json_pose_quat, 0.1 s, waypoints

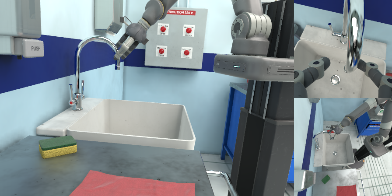R 546 -290 583, 61 -8 -79, -14 -99 0, 53, tips 0 -39 176, 30 122 159, 0 37 178, -30 122 159. Camera 697 800 620, -27 -94 -21, -96 26 6
{"arm": {"position": [0.546, -0.290, 0.583], "rotation": [0.022, 0.943, -0.065, 0.326], "gripper": 0.053, "thumb": [0.000, -0.039, 0.176], "index": [0.030, 0.122, 0.159], "middle": [0.000, 0.037, 0.178], "ring": [-0.030, 0.122, 0.159]}}

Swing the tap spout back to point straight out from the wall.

{"arm": {"position": [0.552, -0.250, 0.583], "rotation": [0.025, 0.942, -0.073, 0.326], "gripper": 0.051, "thumb": [0.000, -0.040, 0.175], "index": [0.030, 0.126, 0.156], "middle": [0.000, 0.036, 0.178], "ring": [-0.030, 0.126, 0.156]}}
